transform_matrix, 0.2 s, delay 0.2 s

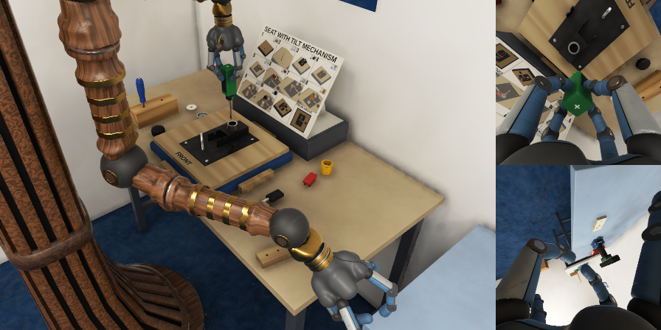R 363 -772 941, 35 -66 -67, 49 -48 73, 21, tips 0 -20 163, 146 0 158, 0 20 163, -143 0 161. L 626 135 1077, 2 -3 -100, -100 -2 -2, 35, tips 0 27 178, 28 1 179, 2 -28 179, -27 -1 178. Base. Camera -158 -1012 1772, 47 62 -62, 79 -61 -2
right matrix: 0.796 0.494 0.349 0.363 0.584 -0.476 -0.658 -0.772 -0.159 0.728 -0.667 0.941; gripper: 0.021; thumb: 0.000 -0.020 0.163; index: 0.146 0.000 0.158; middle: 0.000 0.020 0.163; ring: -0.143 0.000 0.161
left matrix: 0.021 -1.000 0.018 0.626 -0.999 -0.021 -0.028 0.135 0.028 -0.017 -0.999 1.077; gripper: 0.035; thumb: 0.000 0.027 0.178; index: 0.028 0.001 0.179; middle: 0.002 -0.028 0.179; ring: -0.027 -0.001 0.178
base: 0.000 0.000 0.000

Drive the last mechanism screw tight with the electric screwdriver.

right matrix: 0.796 0.494 0.349 0.362 0.583 -0.476 -0.658 -0.771 -0.159 0.728 -0.667 0.942; gripper: 0.022; thumb: 0.000 -0.021 0.163; middle: 0.000 0.021 0.163; ring: -0.147 0.000 0.156
left matrix: 0.021 -1.000 0.005 0.626 -1.000 -0.021 -0.019 0.136 0.019 -0.004 -1.000 1.063; gripper: 0.020; thumb: -0.002 0.002 0.163; index: -0.008 0.000 0.155; middle: 0.001 0.008 0.156; ring: 0.008 -0.001 0.156
